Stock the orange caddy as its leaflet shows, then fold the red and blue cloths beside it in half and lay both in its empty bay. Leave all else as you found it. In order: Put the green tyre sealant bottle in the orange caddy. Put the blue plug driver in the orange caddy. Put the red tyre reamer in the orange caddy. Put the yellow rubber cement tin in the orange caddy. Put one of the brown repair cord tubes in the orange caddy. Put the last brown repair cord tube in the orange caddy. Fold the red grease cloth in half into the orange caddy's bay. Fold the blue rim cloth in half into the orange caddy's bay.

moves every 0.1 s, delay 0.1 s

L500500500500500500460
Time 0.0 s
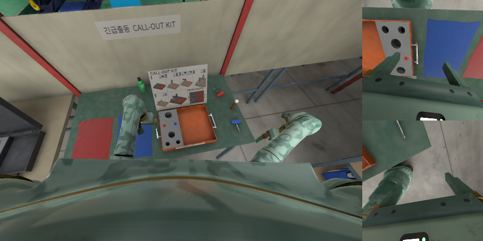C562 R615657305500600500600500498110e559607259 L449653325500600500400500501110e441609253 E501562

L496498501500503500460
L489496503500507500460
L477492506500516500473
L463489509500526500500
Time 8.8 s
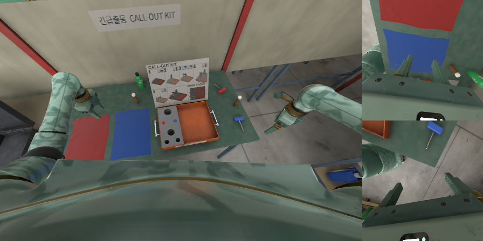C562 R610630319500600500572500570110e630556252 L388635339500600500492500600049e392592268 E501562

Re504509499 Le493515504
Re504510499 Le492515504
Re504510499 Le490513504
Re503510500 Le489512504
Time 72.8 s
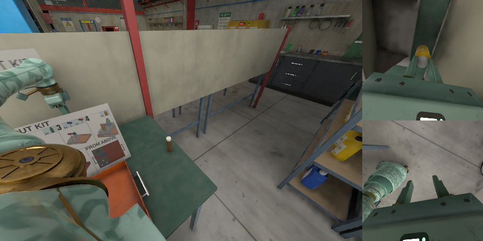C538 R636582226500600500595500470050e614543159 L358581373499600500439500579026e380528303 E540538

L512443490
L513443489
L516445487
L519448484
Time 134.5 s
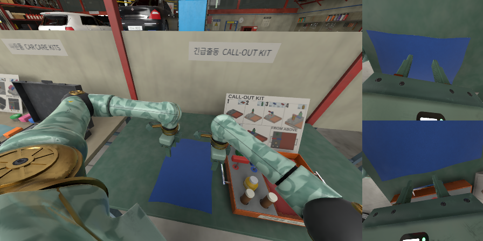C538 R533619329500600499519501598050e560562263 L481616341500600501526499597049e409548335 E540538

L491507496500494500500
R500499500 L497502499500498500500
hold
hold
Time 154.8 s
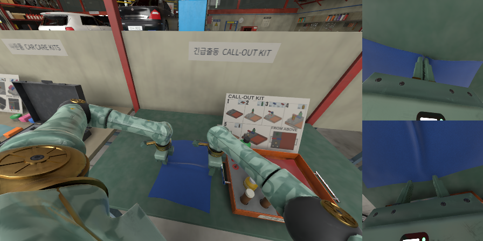C538 R533632331500600498519502598050e554563264 L476636341500600500519500598002e409554334 E540538

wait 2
R500500499
hold
R500500499
R500500498 L499499498 B501501500
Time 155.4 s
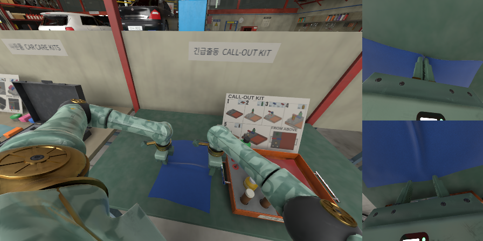C538 R533632331500600498519502598050e554563264 L477636341500600500519500598002e410554334 E540538

R499500495 L499499495 B504502500
R499500492 L498500492 B506504500
R499500490 L499501490 B508505500
R498499488 L498500488 B510506500
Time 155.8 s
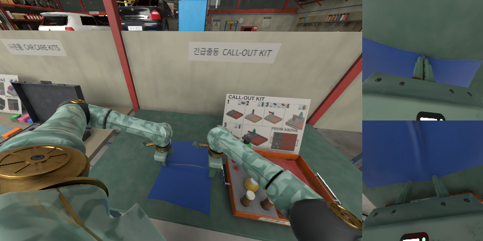C538 R533632328500600498519502598050e558565262 L476636338500600501519499598002e409554333 E540538

R498499486e516508493 L497500486 B512507500
R498500485500500500500e516508493 L497500485 B513508500
R497500485 L498500485 B513508500
R498500485 L498499485 B513507500
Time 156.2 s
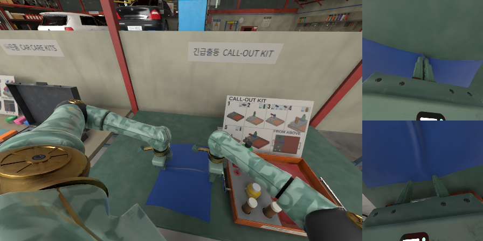C538 R532632322500600499519501598050e565567259 L475636332500600500520500598002e408554333 E540538

R498500486 L498499486 B512507500
R499500488 L498500488 B510506500
R498500491 L498500491 B508505499
R499499493 L499500493 B506504500
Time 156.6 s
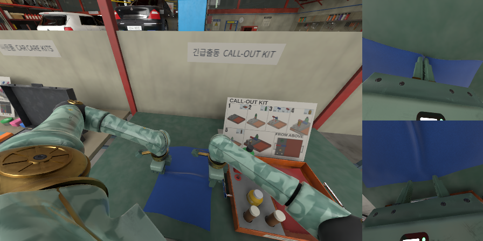C538 R531632317500600499519501598050e569568257 L474636327500600500519500598002e407554332 E540538

R499499496 L500499496
hold
hold
R500500499
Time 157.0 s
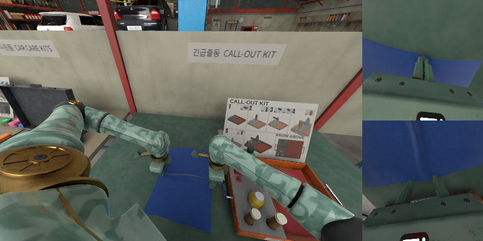C538 R531632316500600498519502598050e570568258 L474635327500600500519500598002e407554332 E540538

L500500500
hold
hold
R500500499
R500503500
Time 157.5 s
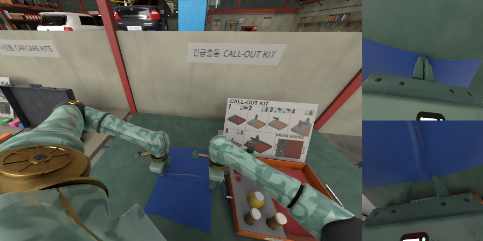C538 R531632316500600498519502598050e570568257 L474635327500600500519500598002e407554332 E540538

R501506500
R501508500
R501507501
R500505501
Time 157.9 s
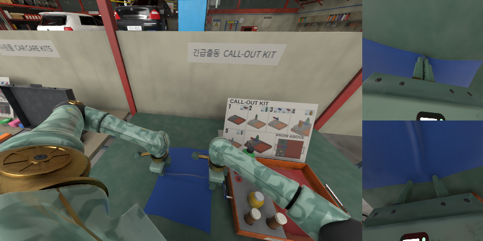C538 R531635316500600498519502598050e569570257 L474636327500600500519500598002e407554332 E540538

R500504500
R500503499
R500502499
hold
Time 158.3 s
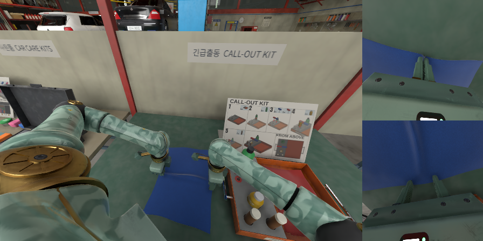C538 R531637316500600498519502598050e568570257 L474636327500600500519500598002e407554332 E540538

hold
R500501500
R500502499
R500502499
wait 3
R500503499
R500503499500500500496
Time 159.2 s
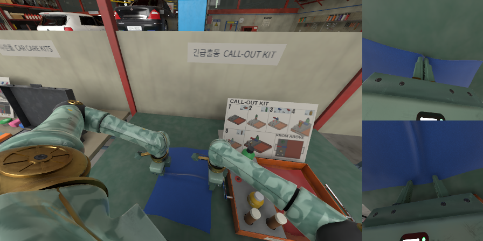C538 R531637317500600499519501598050e569570257 L474636327500600500519500598002e407554332 E540538

hold
R500503499500500500496
hold
R500503499499500500496
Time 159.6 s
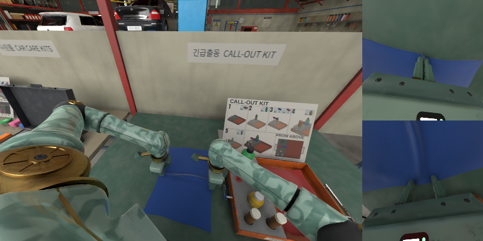C538 R531637317500600500519500598043e569571257 L474636327500600500519500598002e407554332 E540538

hold
R500503500500500500496
hold
R500503499499500500496
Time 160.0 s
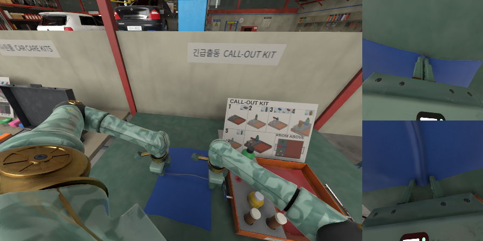C538 R531637317500600500519500598037e569571257 L474636327500600500519500598002e407554332 E540538

hold
R500503499500500500496
hold
R500503499500500500496
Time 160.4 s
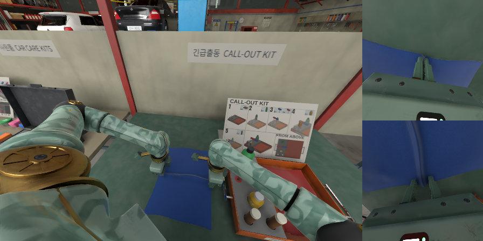C538 R531637317500600500519500598030e569571257 L474636327500600500519500598002e407554332 E540538

R500503499499500500500
R501503499499500500496
hold
R500503499500500500496
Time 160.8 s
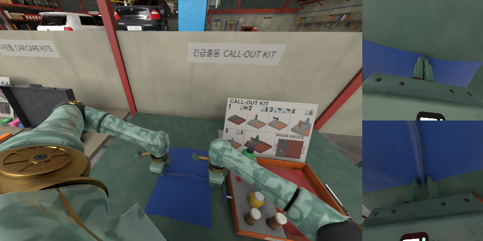C538 R531637317500600499519501598023e569571257 L474636327500600500519500598002e407554332 E540538

hold
R500503499500500500496
hold
R500503499499500500496
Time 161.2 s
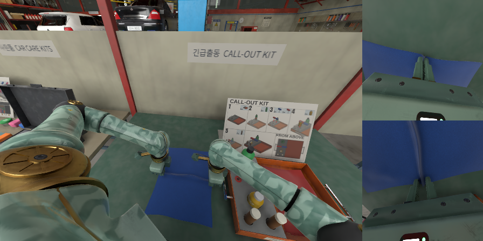C538 R531637317500600500519500598017e569571257 L474635327500600500519500598002e407554332 E540538

hold
R501503500500500500496
hold
R500503499500500500497
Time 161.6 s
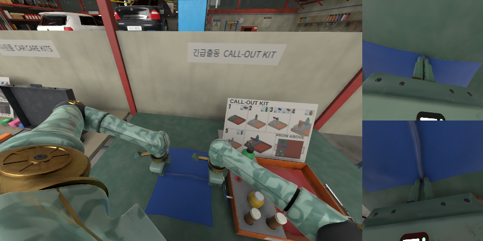C538 R531637317499600500518501598009e569571257 L474635327500600500519500598002e407554332 E540538

hold
R500503499499501499497
hold
hold
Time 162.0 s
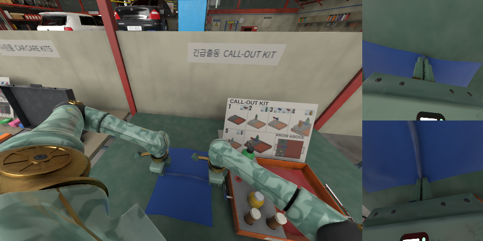C538 R531637317500600499519501598002e568570257 L474635327500600500519500598002e407554332 E540538

hold
R500500498 L500497500
R500496499500500500506 L500492500
R500483499 L500480500
R500468500 L501468499
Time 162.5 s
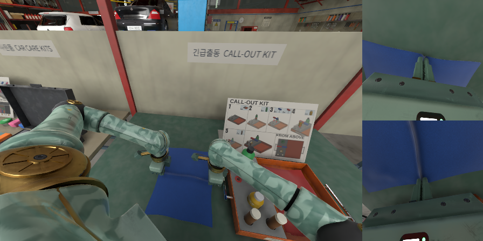C538 R531635316500600499519501598003e569569257 L474633327500600500519500598002e406552332 E540538

R500455499 L501455499
R500447499 L501447499
R500442500 L501442500
R500442499 L501442500
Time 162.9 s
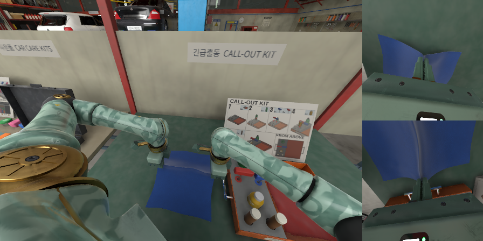C538 R531616316500600500519500598003e574557259 L475614326500600501520499598002e403546331 E540538

R501445495499504500500 L504445502499504500500
R503450489499509500500 L508450505499509500500
R506456481499515500500 L514456509500515501500
R507462474499520500500 L519462512500520501500
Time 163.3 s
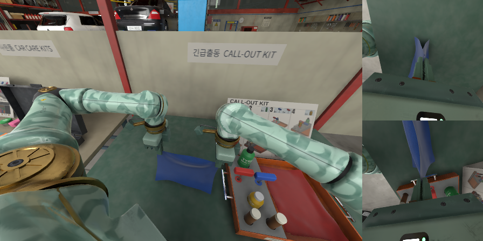C538 R532594314500600500527500596003e579542259 L477592328501600500528499596002e405541333 E540538

R506466471499522500500 L523466512500523500500
R504467471499524500500 L526466512500524500500
R502466472499524500500 L527466512500524500500
R501466473499524500500 L529467511500523500500
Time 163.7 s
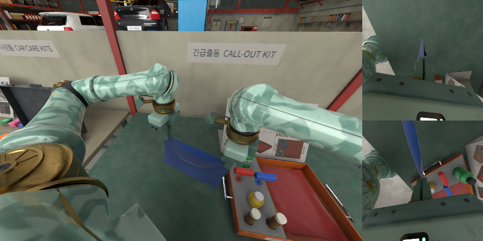C538 R534580302500600500556500583003e587526253 L486578333500600500557500582002e417538339 E540538

R500466474499524500500 L530467510500523500500
R498467475499525500500 L531467508500524500500e535481510
R496467477500525500500 L533467506501524499500e534473506
R495467479500524500500e499476489 L534467504501523499500e533469503
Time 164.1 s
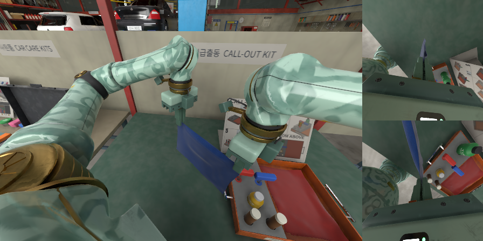C538 R533566292500600499581500559003e588510246 L499564337500600500582501558002e432530344 E540538

R494467481500523501500e496466482 L533468502500523499500e532469499
R495471484499522501500e492464481 L531471502500521500500e530471499
R495476489500517500500 L524477501501516499500e522476496
R495485492500511500500 L515485500501510499500e514486497
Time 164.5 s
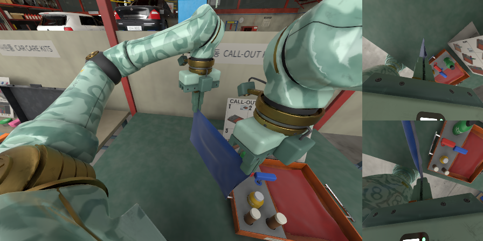C538 R531553285499600500595501531003e586497239 L512551338499600500595501530002e444517343 E540538

R497493496 L507493500500505499500e508495499
R499497499499502500500 Le502500500
hold
hold
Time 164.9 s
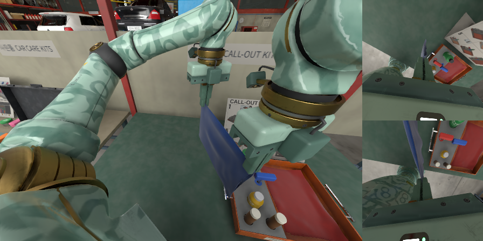C538 R530550284499600499597501524003e585495238 L515549338500600500597500523002e446516343 E540538

hold
R500500499
hold
R501500498
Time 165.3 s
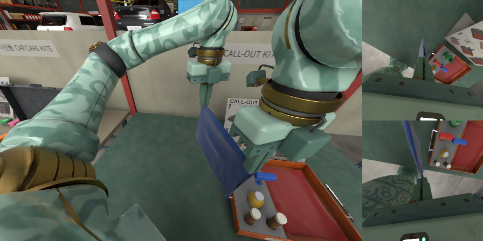C538 R530550284499600499597501524003e585495238 L515548338501600500597500524002e446516343 E540538

L500499499
hold
hold
hold
